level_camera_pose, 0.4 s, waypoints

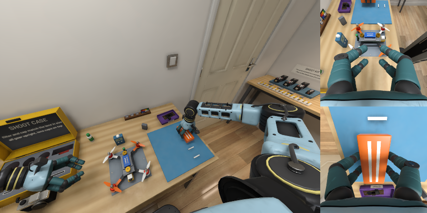R 166 597 409, 0 100 1, -91 0 -42, 50, tips 19 -32 130, 19 34 131, -19 33 131, -19 -32 131. L -319 467 144, 72 62 32, 41 0 -91, 26, tips 19 21 131, 19 -21 131, -19 -21 131, -19 21 131. Base. Camera 1456, 0 67 75, 100 0 0
R542649352500600501409500458050t500500500i500500500m500500500r500500500 L420617286572562532541500409026t500500500i500500500m500500500r500500500 B500500500

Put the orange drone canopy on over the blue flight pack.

R518645340500600501409500459034t500516497i500474493m500474493r500525493 L420617286572562532540501409025m500499500r500501500 B501500500
